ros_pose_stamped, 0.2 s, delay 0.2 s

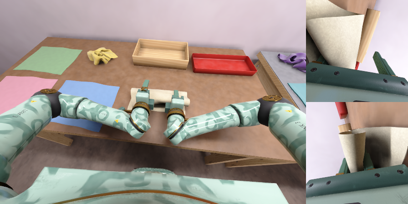R 494 -86 43, 96 -8 -27, -27 2 -96, 24. L 499 55 58, 95 -5 -32, 32 -2 95, 90. Base. Camera 169 4 480, 54 3 -84, 6 -100 0
right_pose: {position: {x: 0.4943, y: -0.0862, z: 0.0433}, orientation: {x: -0.542, y: 0.585, z: -0.446, w: 0.407}}
right_gripper: {position: 0.0245}
left_pose: {position: {x: 0.4990, y: 0.0549, z: 0.0578}, orientation: {x: 0.591, y: 0.557, z: 0.401, w: 0.423}}
left_gripper: {position: 0.0903}
base: {forward: 0.0000, left: 0.0000, turn_left: 0.000}

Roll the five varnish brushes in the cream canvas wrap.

right_pose: {position: {x: 0.4946, y: -0.0863, z: 0.0433}, orientation: {x: -0.541, y: 0.585, z: -0.446, w: 0.408}}
right_gripper: {position: 0.0216}
left_pose: {position: {x: 0.4970, y: 0.0548, z: 0.0640}, orientation: {x: 0.647, y: 0.610, z: 0.314, w: 0.332}}
left_gripper: {position: 0.1100}
